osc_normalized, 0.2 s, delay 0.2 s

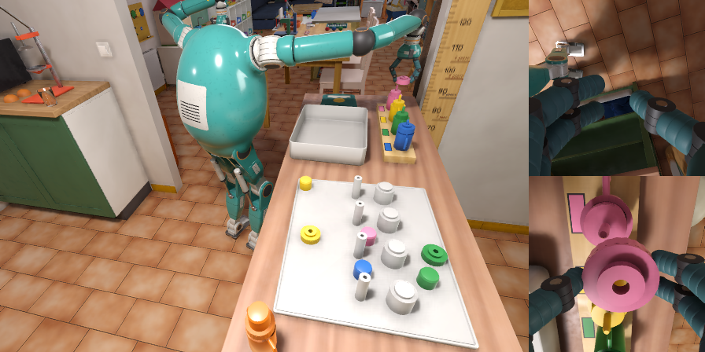R 478 -615 1008, 0 0 -100, 47 -88 0, 47, tips 0 -31 144, 12 33 146, -12 33 146. L 333 329 1097, -1 0 -100, 100 8 -1, 19, tips 0 19 145, 12 -17 147, -12 -17 147. Base. Camera -874 -951 1475, 59 53 -61, 62 -78 -6

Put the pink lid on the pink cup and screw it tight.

[0.018, 0.020, -0.063, 0.009, -0.007, 0.096, 0.50, 0.000, 0.000, 0.000, 0.000, 0.000, 0.000, 0.000, 0.000, 0.000, 0.000, 0.000, 0.000, 0.000, 0.000, 0.000, 0.71, 0.000, 0.000, 0.000, 0.000, 0.000, 0.000, 0.000, 0.000, 0.000, 0.000, 0.000, 0.000]
